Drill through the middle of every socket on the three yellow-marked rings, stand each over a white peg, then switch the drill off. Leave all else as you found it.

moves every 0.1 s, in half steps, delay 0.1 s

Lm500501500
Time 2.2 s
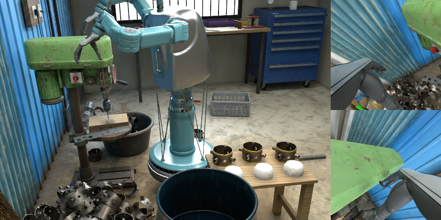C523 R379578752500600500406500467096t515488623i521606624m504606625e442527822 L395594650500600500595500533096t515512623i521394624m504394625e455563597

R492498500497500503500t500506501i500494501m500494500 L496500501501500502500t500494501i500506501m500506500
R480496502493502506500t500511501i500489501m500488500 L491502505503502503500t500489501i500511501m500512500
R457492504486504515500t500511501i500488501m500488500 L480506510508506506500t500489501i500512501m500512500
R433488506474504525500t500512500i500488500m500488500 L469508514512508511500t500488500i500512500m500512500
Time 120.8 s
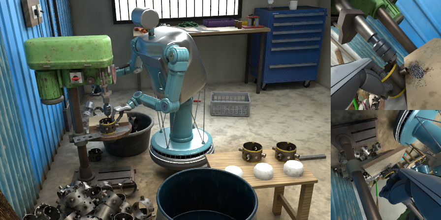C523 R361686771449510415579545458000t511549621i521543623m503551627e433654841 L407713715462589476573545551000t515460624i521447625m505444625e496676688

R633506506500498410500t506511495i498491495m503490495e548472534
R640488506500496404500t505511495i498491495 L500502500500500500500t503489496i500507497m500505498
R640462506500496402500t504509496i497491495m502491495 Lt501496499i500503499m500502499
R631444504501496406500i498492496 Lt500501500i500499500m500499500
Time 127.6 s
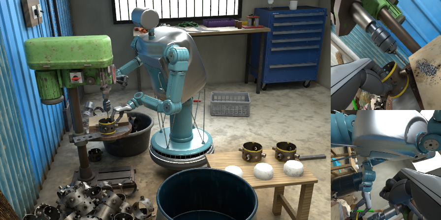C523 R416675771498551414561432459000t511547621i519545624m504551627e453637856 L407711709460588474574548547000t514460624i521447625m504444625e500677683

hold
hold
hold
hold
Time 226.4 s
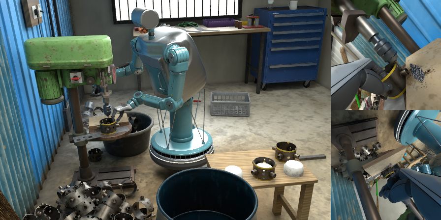C523 R360686771448506415576549457000t514555619i521543623m504550626e434656840 L407713715461588474569547555001t514460624i521445625m504443625e502677698

R488490508503496503500
R488490508
R488490508
R488490508
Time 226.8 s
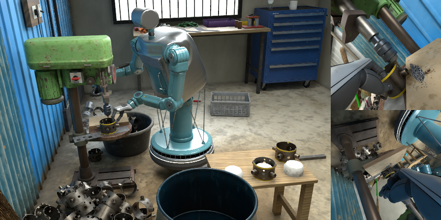C523 R359686771448506415575550457000t514555619i521543623m504550626e434656840 L407713715461588474569547555001t514460624i521445625m504443625e502677698

R488490508 Lt502490496
R488490508503496503500
R488490508
R488490508
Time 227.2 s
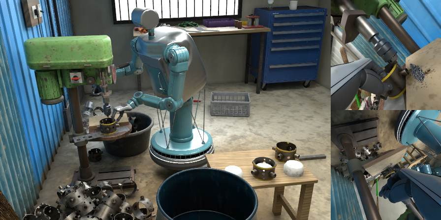C523 R359685771448506415575550457000t514555619i521543623m504550626e434656840 L407713715461588474569547555001t515460624i521445625m504443625e502677698

R488490508
R488490508
R488488508503496503500
R488488508
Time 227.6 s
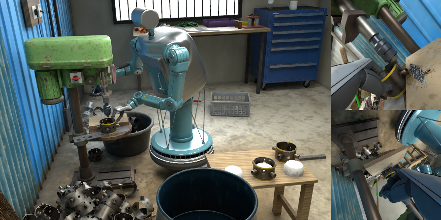C523 R359685771448506415575551457000t514555619i521543623m504550626e433656840 L407713715461588474569547555001t515460624i521445625m504443625e502677698

hold
R486490508
hold
R488488508503496503500
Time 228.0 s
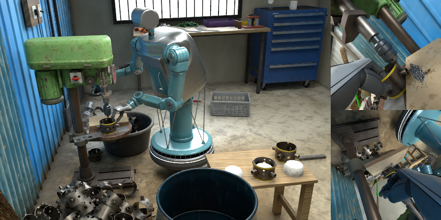C523 R358685771448505415574551457000t514555619i521543623m504550626e433656840 L407713715461588474569547555001t515460624i521445625m504443625e502677698

R488488508
hold
R486488508
hold
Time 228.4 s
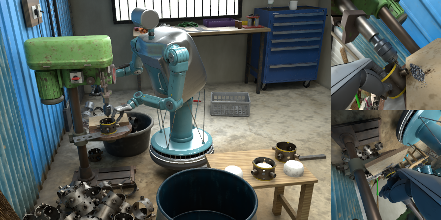C523 R358685771448504415574552457000t514555619i521543623m504550626e433656840 L407713715461588474569547555001t515460624i521445625m504443625e502677698

R486488508503498503500
hold
Lt503491497
hold
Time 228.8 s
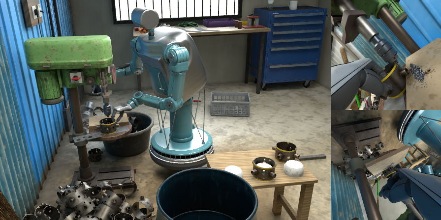C523 R358685772447504415573552457000t514555619i521543623m504550626e434657839 L407713715461588474569547555001t515460624i521445625m504443625e502677698

R488488508503496503500
hold
R488488508
R486488508
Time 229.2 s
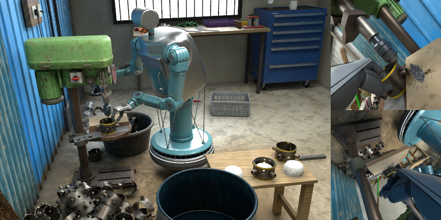C523 R358684772447503415573553457000t514555619i521543622m504550626e434657839 L407713715461588474569547555001t515460624i521445625m504443625e502677698

hold
R488488508503496503500
R498494507504494501500
hold
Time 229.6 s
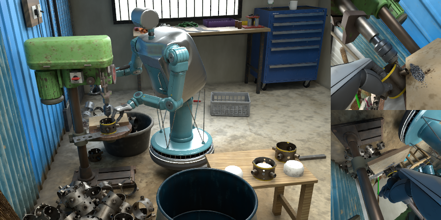C523 R356683772447503415572554457000t514555619i521543622m504550626e432656839 L407713715461588474569547555001t515460624i521445625m504443625e502677698

hold
hold
hold
hold
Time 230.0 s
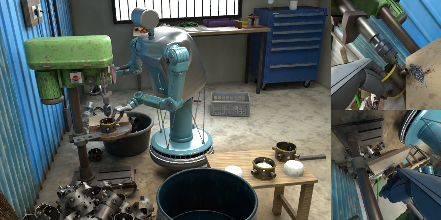C523 R356683771448503415572555458000t514555619i521543622m504550626e431656839 L407713715461588474569547555001t515460624i521445625m504443625e502677698

hold
hold
hold
R525508507502498480500t505518489i497483491m501486492 Lt503486495i499510497m500505498
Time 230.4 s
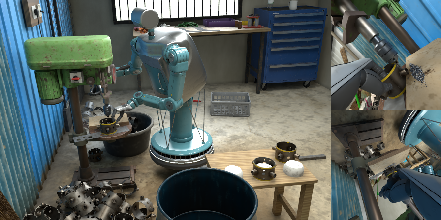C523 R356683771448503415572555458000t514555619i521543622m504550626e431656839 L407713715461588474569547555001t515460624i521445625m504443625e502677698

R554520507501498462500t505514492i497486493m501488493 Lt503485494i499510496m500505497
R588526507500498439500t504511495i498488494m501489494
R615522507502498422500t503509496i497486493m501490494 Li500510496
R634506508502498410500t503507497i497487494m500491495
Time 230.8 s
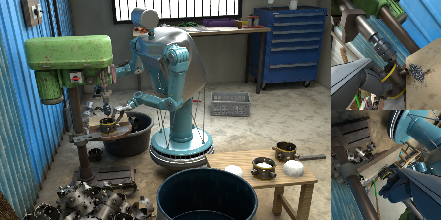C523 R363687771449512415581541458000t514554619i522545624m505550626e435655841 L407713715461588474569547555000t515460624i521446625m504444625e502677698

R642486507500496404500t503506497i498488494e550464535 L500500500500500500500t503489496i500507497m500504498
R638460508500496402500i497489494 Lt501496499i499502499m500501500
R630442507498496404500t503506498m501492496 Lt500501500i499499500m500499500e491500490
R605432508500494416500t504505498i498489495 Li499499500m500499500
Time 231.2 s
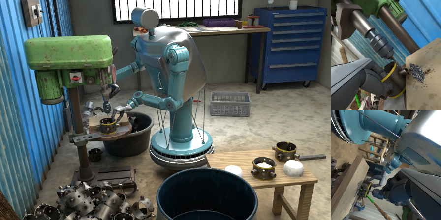C523 R395689771469542414587476457000t513553619i522546624m503549626e447649848 L407713715461588474569547555001t515460624i522446625m504443625e502676698

R578432510499494429500 L498498501499500498500t500502500i500499500m500498500e487500485
R551446510499494448500 L496490499501500489500t500502500i500498500m500498500e478498482
R530462510498494465500t504505498 L493482496502506480500t500506500i500494500m500495500e474498475
R513478509499496482500i499490495 L498480488504522484500t500507500i500494500m500496500e483502438
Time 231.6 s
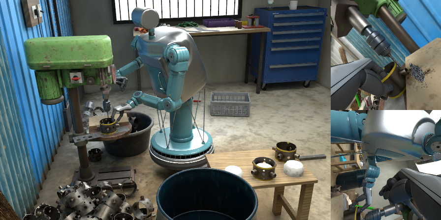C523 R414677771493551414565437458000t513552620i521546624m502549626e454640854 L407712715464590475571544555005t515463624i521444625m504441625e499676695

Rm502493496 L507482481502540493500t501507500m500498500e503502401
L513490473499558498500t501503500e523494374
L511496467500572500500e527478354
Rt505505499 L507500460500584500500t500499500e515454337
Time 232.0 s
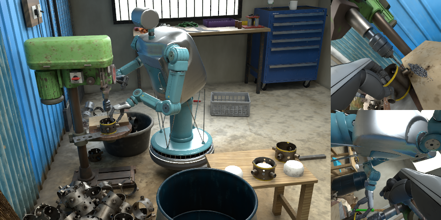C523 R416675771497551414561433458000t512552619i519546624m502549627e455638855 L408709712465592485586538534017t515470624i521438625m504437625e499676676

L502500458502590499500e495428332
L496502459501590498500e471406348
L488504460501586498500e440388372
L483506463504582499500e410374402
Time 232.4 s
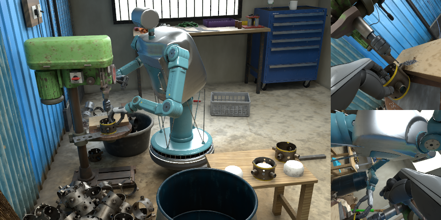C523 R416675771498551414561432458000t512552620i519546624m502549627e454638855 L409710705463593508589537476016t515469624i521438625m504437625e498663643

L478510467504576499500i500501500
L476512468502566499500t500496500i500505500m500504500
L477512471499556498500
L484508482499538498500i500505500m500505500
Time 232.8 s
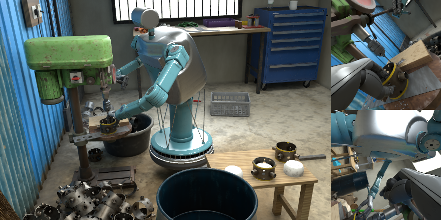C523 R416675771498551414561432458000t512552620i519546624m502549627e454638855 L405712699473592527563538433015t515468624i521439625m504438625e477637629

L492504494t500497500i500506500m500505500
Lt500497500i500505500m500499500
Lt500497501i500506500m500499500
Lt500496500i500500499
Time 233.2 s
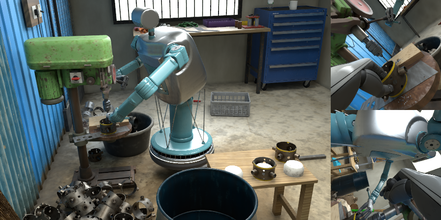C523 R416675771498551414561432458000t512552620i519546624m502549627e454638855 L403713697479593531552538423005t515464624i521445626m504443625e468630632

Lt500496500
L500500500t500495498i500507498m500502499
Lt501490496i499511497m500504498
L500498500503500503500t501485494i499515495m500506498
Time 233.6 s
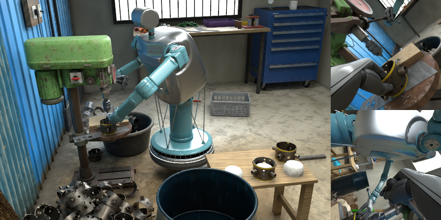C523 R416675771498551414561432458000t512552620i519546624m502549627e454638855 L403713697479593531552538423003t515461625i521446626m504441625e468630632

L501496498508500506500
L501494496511500507500t502483493
Rt504505499 L500492494510500505500t502486495i498508497
L507490494507486504500t503487495
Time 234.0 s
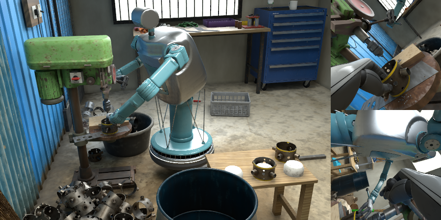C523 R416675771498551414561432458000t512552620i519546624m502549627e454638855 L403713696476591535551542425000t514462624i522450625m504443625e470633631

L513492494506468505500t503485495i498509497
L519492501503456503500t504483494i499511496m500505498
L521490506501450504500
L521488513501446504500t505482493e632612544
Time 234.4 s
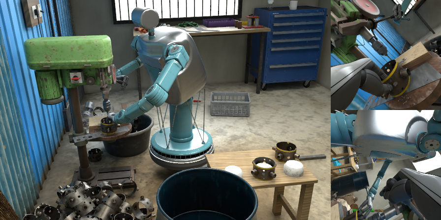C523 R416675771498551414561432458000t512552620i519546624m502549627e454638855 L405712695467589532563546438001t514463624i520449626m504444625e483641628

L517494516501442502500i500509496e620612579
L511496524501438502500e598602604
L509496531499432504500e582596634
L505496538500422506500e572590677
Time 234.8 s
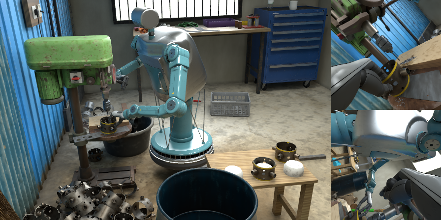C523 R416675771498551414561432458000t512552620i519546624m502549627e454638855 L408711698458589519581546464000t514462624i521450625m504444625e507663642

L500496542499416504500e553572712
L496496543499416502500e523542715
L493496540499424502500
Rt503505499 L490496535499438504500e469496633
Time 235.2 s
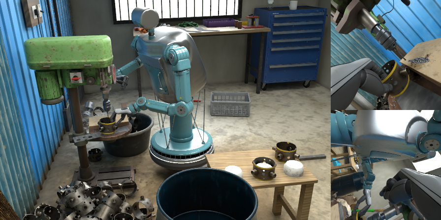C523 R416675771498551414561432458000t512552620i519546624m502549627e454638855 L409711704454589493588546512000t515462624i521449625m504444625e517678681

L490494528499454504500e455492574
L493494517499476502500e467496531
L496494507499492502500
hold
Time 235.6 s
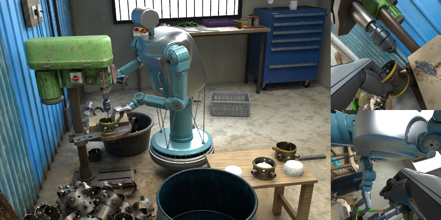C523 R416675771498551414561432458000t512552620i519546624m502549627e454638855 L407711709461588474575547547000t515462624i521449625m504444625e511677700

hold
Lt504483494m501505497
hold
hold
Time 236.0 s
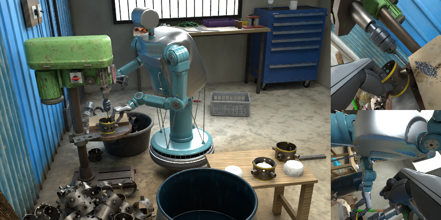C523 R416675771498551414561432458000t512552620i519546624m502549627e454638855 L407711709460588474574547547000t515462624i521449625m504444625e511677700

hold
hold
hold
hold
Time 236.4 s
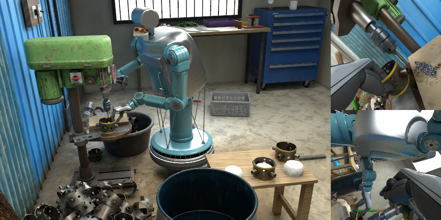C523 R416675771498551414561432458000t512552620i519546624m502549627e454638855 L407711709460588474574547547000t515462624i521449625m505444624e511677700

Rt502504498
hold
hold
hold
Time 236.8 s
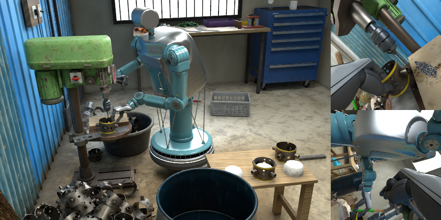C523 R416675771498551414561432458000t512552619i519546624m502549627e454638855 L407711709460588474574547547000t515462624i521449625m505444624e511677700

hold
hold
Lt505485495i499508497e489504478
Lt505486495i499507497m500504498e472506450
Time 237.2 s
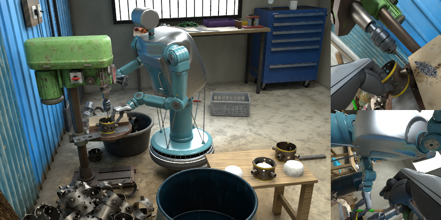C523 R416675771498551414561432458000t512551619i519546624m502549626e454638855 L407711709460588474574547547000t515462624i521449625m505444624e511677700

Le459504433
Lt504487495m500503498e452500431
Lt504487496i499507498e447494435
Lt504488496e444488440
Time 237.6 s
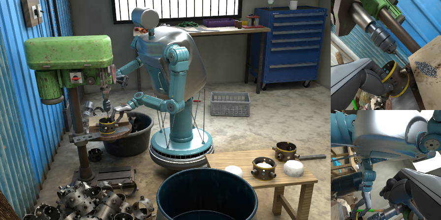C523 R416675771498551414561432458000t512551619i519546624m502549626e454638855 L407711709460588474574548547000t516462624i521449625m505444624e503677688

Le441484445
Le439478450
L497496505501496498500i499507497e443480469
L496498514508488491500e461488508
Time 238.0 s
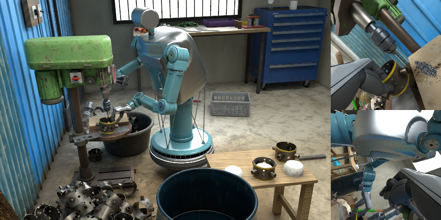C523 R416675771498551414561432458000t512551619i519546624m502549626e454638855 L407711709460588474574548547001t516463624i521448626m505445624e491674676

L495500525512484486500e475496535
Rt501504499 L495500526t503488496i500506498e481496533
L498502521501496498500e485496519
L500504513500500500500
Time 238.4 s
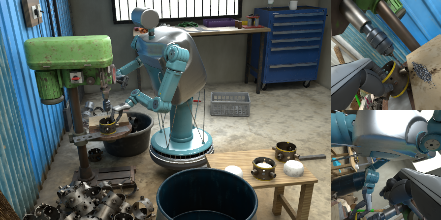C523 R416675771498551414561432458000t512551619i519546624m502549626e454638855 L407712713469592476573539555001t516463624i521448626m505445624e484672679

L500504506
hold
hold
hold
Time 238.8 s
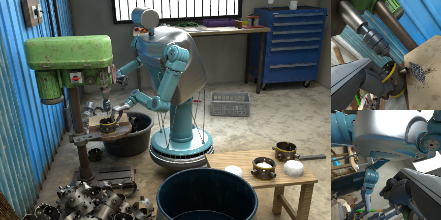C523 R416675771498551414561432458000t512551619i519546624m502549626e454638855 L407713715469592476573539556001t516462624i522448626m505445624e483672680

hold
hold
hold
hold
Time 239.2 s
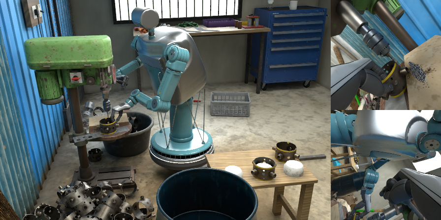C523 R416675771498551414561432458000t512551619i519546624m502549626e454638855 L407713715469592477574539556001t516462624i522448626m505445624e483672680

hold
hold
hold
hold
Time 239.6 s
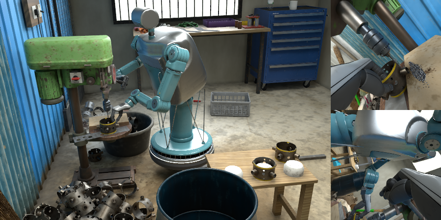C523 R416675771498551414561432458000t512551619i519546624m502549626e454638855 L407713715469592477574539556001t516462624i522448626m505445624e483672680

Lm499502499
Rt500504499
hold
hold
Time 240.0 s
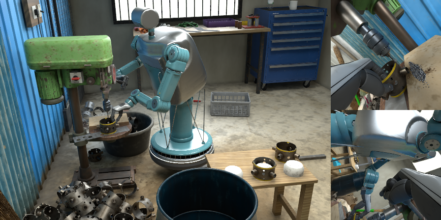C523 R416675771498551414561432458000t512551619i519546624m502549627e454638855 L407713715469592477574539556001t516462624i522448626m504444624e483672680

hold
hold
hold
hold
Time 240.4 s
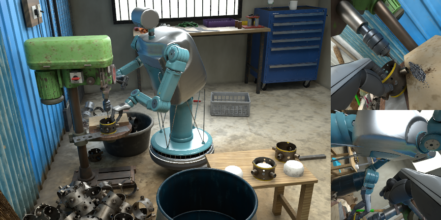C523 R416675771498551414561432458000t512551619i519546624m502549627e454638855 L407713715469592477574539556001t516462624i522448626m504444624e483672680

hold
hold
hold
hold
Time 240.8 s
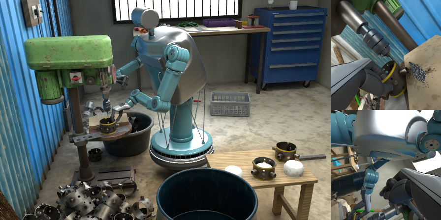C523 R416675771498551414561432458000t512551619i519546624m502549627e454638855 L407713715469592477574539556001t516462624i522448626m504444624e483672680

hold
hold
hold
R482514510498498515500t500508497i500487494m503491495
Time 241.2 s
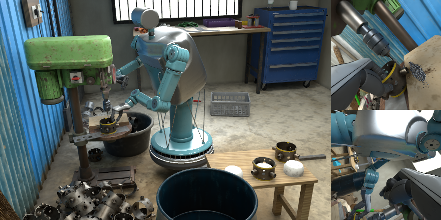C523 R416675771498551414561432458000t512551619i519546624m502549627e454638855 L407713715469592477574539556001t516462624i522448626m504444624e483672680

R463534509500498534500t502519490i499479488m503487492
R448544509501498544500t503525485i497475485m503485490
R444542509501498544500i496477486m502484490
R448534509501498537500i496479487
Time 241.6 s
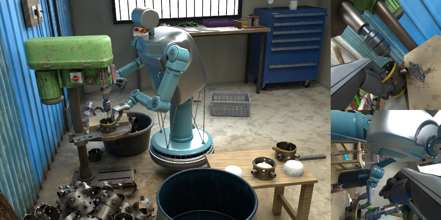C523 R411680771490550414571443458000t513553620i521545624m504549626e452642852 L407713715469592477574539556001t516462624i522448626m504444624e483672680

R457524509501498531500i496480488
R469514509501498523500
R480506508500498515500
R481506508t507524484i496478486
